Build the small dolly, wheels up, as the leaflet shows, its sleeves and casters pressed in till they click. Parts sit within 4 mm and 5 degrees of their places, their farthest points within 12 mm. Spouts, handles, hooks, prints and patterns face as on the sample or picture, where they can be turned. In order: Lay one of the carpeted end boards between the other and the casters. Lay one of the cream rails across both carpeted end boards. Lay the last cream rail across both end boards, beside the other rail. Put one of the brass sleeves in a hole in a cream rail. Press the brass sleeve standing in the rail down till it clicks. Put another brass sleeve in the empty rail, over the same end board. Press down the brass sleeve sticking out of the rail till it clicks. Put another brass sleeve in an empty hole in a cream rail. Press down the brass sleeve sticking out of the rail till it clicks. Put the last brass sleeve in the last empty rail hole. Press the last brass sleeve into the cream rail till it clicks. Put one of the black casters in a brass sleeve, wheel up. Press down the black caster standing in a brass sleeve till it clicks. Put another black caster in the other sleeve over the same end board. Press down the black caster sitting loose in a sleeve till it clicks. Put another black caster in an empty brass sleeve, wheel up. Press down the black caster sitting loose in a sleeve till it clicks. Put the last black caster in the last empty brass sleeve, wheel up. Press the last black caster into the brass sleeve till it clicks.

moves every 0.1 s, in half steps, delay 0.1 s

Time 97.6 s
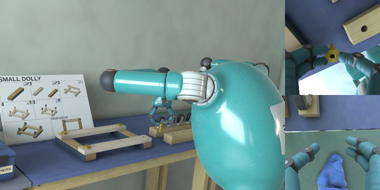C511 R587600737480597485437499578047t500468646i512532647m488532646e668545718 L530610636505600501599495516016t500518629i512485631m488485631e472555585

L431502447498464501500
L444500457498474501500
L461500470500482500500
L481500487500490500500
hold
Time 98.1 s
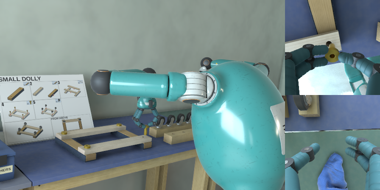C511 R587600737480597485437499578047t500468646i512532647m488532646e668545718 L513611623505600502590495543016t500518629i512485631m488485631e467553562

hold
hold
L500502500
L501506502498500501500
L501510502496500501500
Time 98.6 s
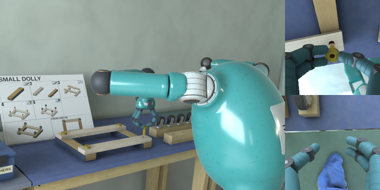C511 R587600737481597485437499578047t500468646i512532647m488532646e668545718 L513611623504600501590496544016t500518629i512485631m488485631e467553561

L501510502e501498508
L501510502
L500510500t500482490m500519487
L500510500
L500510500
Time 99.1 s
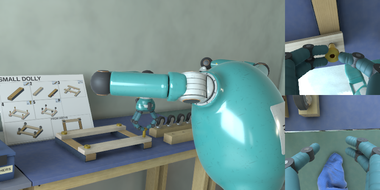C511 R587600737481597485437499577047t500468646i512532647m488532646e668545718 L513614623504600500590497544016t500518629i512485631m488485631e467554562

L500510500
L500510500
L500510500
L502510499
L502508499
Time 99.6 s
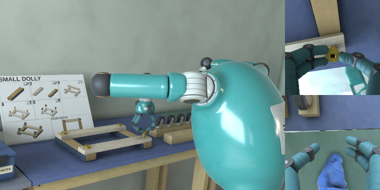C511 R587600737481597485437499577047t500468646i512532647m488532646e668545718 L513617623504600500590497544016t500519630i512486631m488485631e467555562

L500508500
L500510500
L500510500
L500510500
L500510500
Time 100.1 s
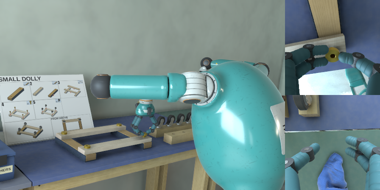C511 R587600737481597485437499578047t500468646i512532647m488532646e668545718 L513619623504600500590497544016t500519630i512486631m488485631e468557562

L500510500
L500510500
L500508500
hold
hold
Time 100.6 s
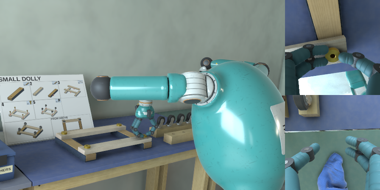C511 R587600737481597485437499578047t500468646i512532647m488532646e668545718 L513621623504600500590497544016t500519629i512486631m488485631e468558562

L500500500
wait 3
Lt500484492i500516490m500516489
Lt500493497i500507496m500507496
Lt500501500i500499500m500499500
Lt500502500i500498500m500498500
Lt500504500i500497500m500497500
Lt500504500i500496500m500496500
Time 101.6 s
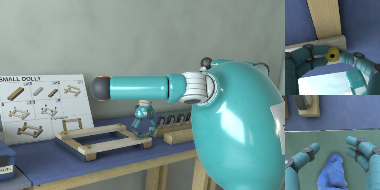C511 R587600737481597485437499578047t500468646i512532647m488532646e668545718 L513621623504600500590497544018t500520630i512485631m488484631e468558562

Lt500507501i500492500m500492500
Lt500503500m500494499
Li500495499
hold
Lt500499500
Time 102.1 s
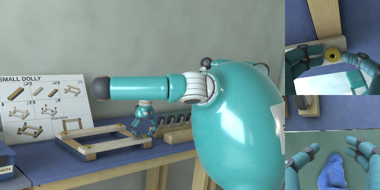C511 R587600737481597485437499577047t500468646i512532647m488532646e668545718 L513621623504600500590497544031t500526630i512477631m488477631e468559562

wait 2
L500494500
L500488500
L500484500
L500482500
L508488504
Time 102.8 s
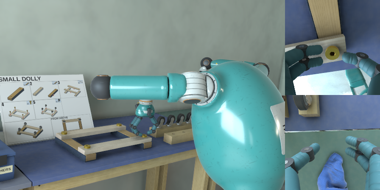C511 R587600737481597485437499578047t500468646i512532647m488532646e668545718 L513619623504600500590497544031t500525630i512476630m488477631e468557562

L519496508
L525500511
L523500512
L515508508
L505516503
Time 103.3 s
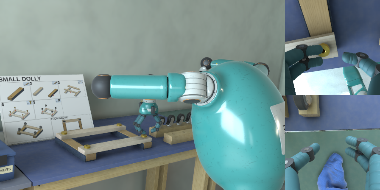C511 R587600737481597485437499578047t500468646i512532647m488532646e668545718 L517618625504600500590497544031t500525630i512476630m488477631e468558568

L498522501
L497524499
L497528499i500499502
L497534499m500498503
L499532498i500497505m500496505
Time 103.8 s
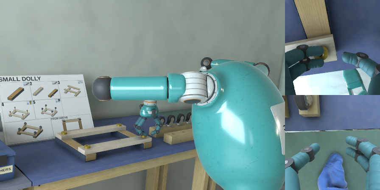C511 R587600737481597485437499577047t500468646i512532647m488532646e668545718 L517621626503600500590498544029t500525630i512479627m488479627e468560568

Li500495507m500495507
L502528499i500494508m500494508
Li500493509m500493509
R498500501 Li500492510m500492510
R491500486 L504514501i500491511m500491511
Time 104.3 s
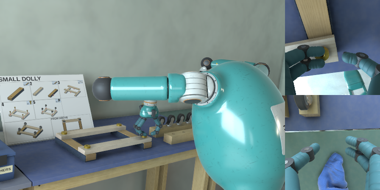C511 R587600737480597485437499577047t500468646i512532647m488532646e668545718 L517621625501600500590499544027t500524630i512480626m488480626e468560568

R484502463 L505496503i500490511m500490511
R476502436 L494474489i500491509m500490509
R468504414500502500500 L476454470501500497500m500491505
R465506402500502500500 L456450447504502499500i500500499m500500498
R467516401499502498500e476480510 L440464429503502501500i500505494m500505494e501448384
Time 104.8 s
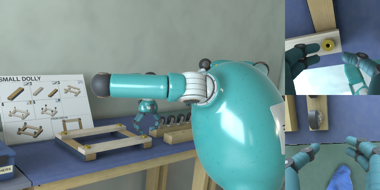C511 R581602721480597485438499578047t500468646i512532647m488532646e667544718 L514613621503600500590498544037t500525630i512470637m488470637e468556564

R474542424e478536517 L433476421m500506494e512446372
R482568451 L430480419501502502500i500504496m500504496
R492570475 L430480419
R498554492 L430480417501502502500
R500532500 L429482416501502504500
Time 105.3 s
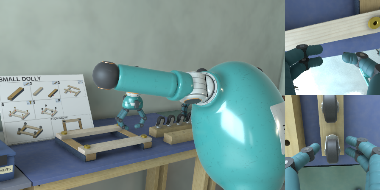C511 R577615707481597485438500579047t500468646i512532647m488532646e662552721 L496607600501600502590498543031t500525630i512476631m488476631e473542531

L429482416
L432482419501502502500
L433482423501502502500
L446484435
L460490454501502502500
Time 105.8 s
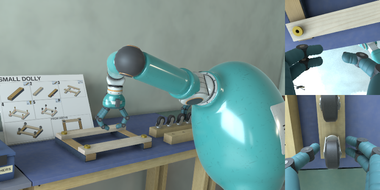C511 R577618707480597485438500579047t500468646i512532647m488532646e662555721 L477602578500600503591499541031t500525630i512477631m488476631e491526506

L478496476
hold
L500500500
hold
Rt500503500i500497500m500498500
R499500498t500505500i500495500m500495500
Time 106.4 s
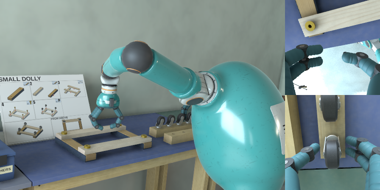C511 R577618707481597485438500579047t500468646i512532647m488532646e662554721 L473601573499600503591500541031t500525630i512477631m488476631e496522503

R499500498500502500500t500505500i500495500
Rt500505500i500495500m500495500
Rt500505500i500495500m500495500
Rt500505500i500495500m500495500
Rt500505500i500495500m500495500
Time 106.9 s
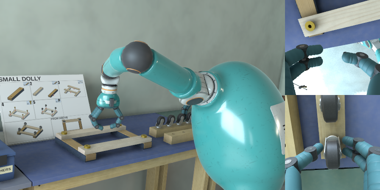C511 R577618706480597485439500579033t500475646i512525647m488525646e662554721 L473601573499600503591500541031t500525630i512477631m488476631e496522503

Rt500505500i500495500m500495500
Rt500505500i500495500m500495500
Rt500505500i500495500m500495500
Rt500503499i500498499m500498499
Rt500511495i500492497m500492497
Rt500519491i500486494m500486495
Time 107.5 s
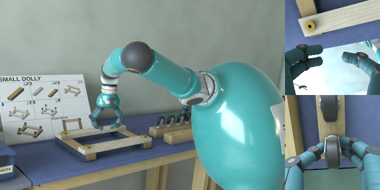C511 R577618706480597485439500579023t500480646i512520647m488520647e662554721 L473601573499600503591500541031t500525630i512477631m488476631e496522503

Rt500522490i500483494m500483494
Ri500482494
R499482498
R499462498
R500444500
